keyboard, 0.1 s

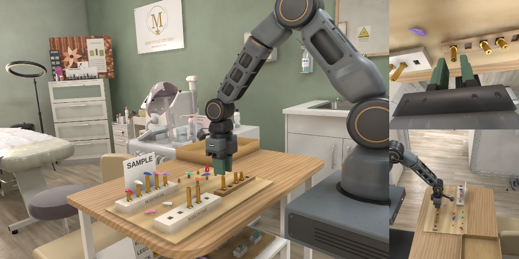R 71 302 886, 1 100 0, 67 0 74, 25. Base. Camera 391, -1 19 98, 100 5 0

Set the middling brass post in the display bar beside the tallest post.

> f2
